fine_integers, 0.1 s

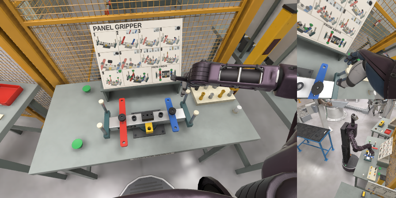R 490 -221 208, -4 11 -99, 93 -36 -7, 52, tips 13 7 104, 20 72 105, 6 71 105, -8 34 55, -18 33 50. Base. Head -8 55. Camera 122 -13 693, 57 -8 -82, -14 -99 0
48975,-22132,20830,-25006,-17115,-442,5246,1253,667,10443,2047,7199,10537,557,7147,10521,-845,3379,5527,-1756,3283,5014,0,0,0,-1414,9593

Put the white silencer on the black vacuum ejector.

49477,-27896,19365,-26229,-15688,-377,5301,1241,674,10443,2048,7271,10535,554,7152,10520,-849,3380,5543,-1726,3285,5015,4,-13,-1,-1395,9590
